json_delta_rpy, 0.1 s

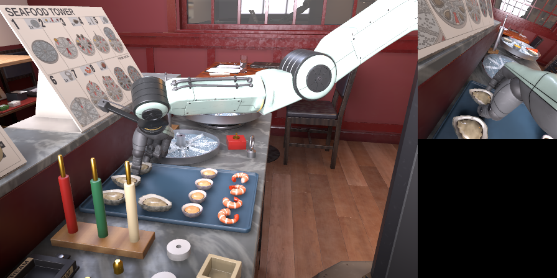R 715 -336 31, 21 -22 -95, -69 -72 2, 26, tips 19 24 149, 19 86 150, 8 53 86, -13 48 76. Base. Camera 959 430 404, -47 -81 -36, -86 50 0

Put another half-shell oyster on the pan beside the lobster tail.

{"arm": {"grip": 0.10, "middle": {"middle_x": 0.3, "middle_y": 0.0, "middle_z": -1.0}, "ring": {"ring_x": 0.0, "ring_y": -0.2, "ring_z": -1.0}}}
